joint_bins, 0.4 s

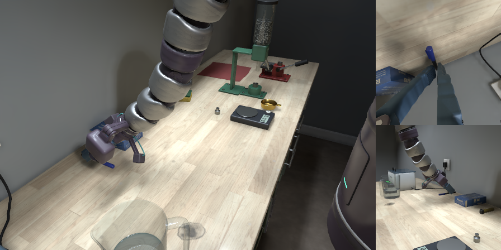R joints -18 29 14 19 -33 -11 31, 794 83 43, 73 20 -65, -3 97 26, 8. Torso joints 474. Camera 233 505 542, 40 -75 -53, -88 -47 0

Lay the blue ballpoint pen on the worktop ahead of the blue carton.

145 138 105 112 124 139 165 18 128
